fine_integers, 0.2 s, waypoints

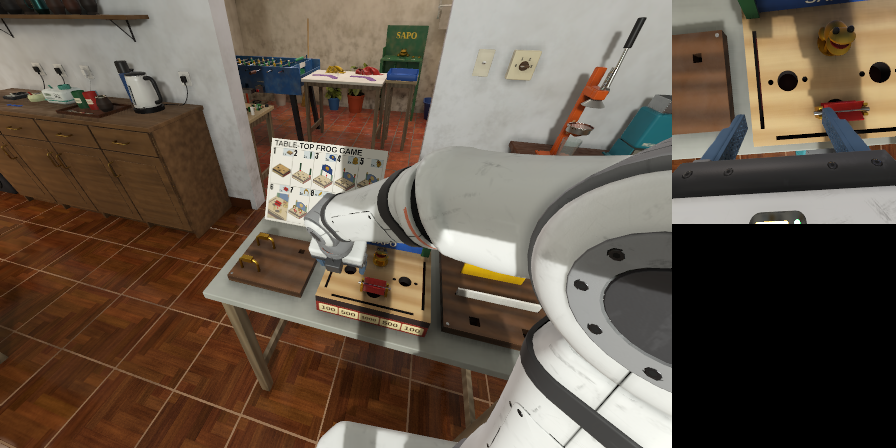R 433 217 128, 40 -5 -92, -12 -99 0, 86. Base. Camera 8 164 603, 76 12 -63, 16 -99 0
43260,21679,12820,30478,-1873,6351,8605,0,0,0

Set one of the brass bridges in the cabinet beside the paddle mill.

43630,26661,12563,30554,-1820,6227,8605,8,0,0
